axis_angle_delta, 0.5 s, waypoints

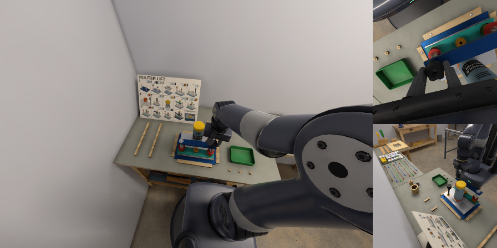R 330 79 173, 0 0 -100, 14 99 0, 35. Base. Head 9 52. Camera 15 165 707, 61 9 -79, 15 -99 0

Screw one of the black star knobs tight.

position: -0.1 0.0 0.0; rotation: 0.00 0.00 -1.00 24.4; gripper: 2.5
base: 0.0 0.0 0.0
head: -0.1 -0.1
